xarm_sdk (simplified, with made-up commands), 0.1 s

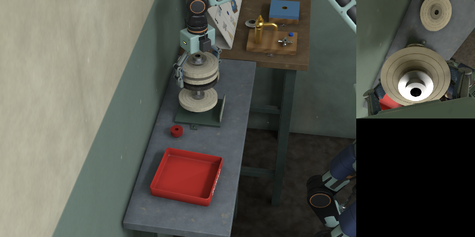R 599 -112 1002, 0 0 -100, -78 -62 0, 129. Base. Camera 530 1445 2164, 7 -76 -65, -100 -6 -3
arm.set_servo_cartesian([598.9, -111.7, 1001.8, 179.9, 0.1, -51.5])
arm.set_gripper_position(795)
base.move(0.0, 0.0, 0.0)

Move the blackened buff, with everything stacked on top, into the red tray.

arm.set_servo_cartesian([598.9, -111.7, 1043.8, 179.9, 0.1, -51.6])
arm.set_gripper_position(708)
